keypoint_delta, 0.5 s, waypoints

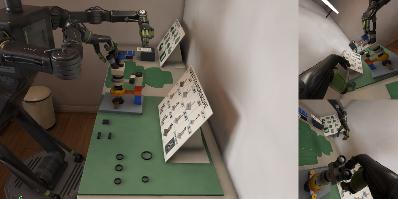R -167 471 1110, 43 90 0, 68 -32 66, 49, tips 15 15 124, 24 79 126, 7 78 125, -10 41 62, -22 40 56. L 3 502 1388, 11 86 -49, -18 51 84, 51, tips 15 -14 124, 24 -80 125, 6 -80 125, -10 -41 66, -21 -39 59. Base. Camera 778, 3 54 84, 100 -6 0

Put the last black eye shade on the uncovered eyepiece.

R497477487497501497503498503t500500500i500500500m500500500r500500504l501500503 L501500500498502505498499497t500500500i500500500m500500500r500500500l501500500 B500500500
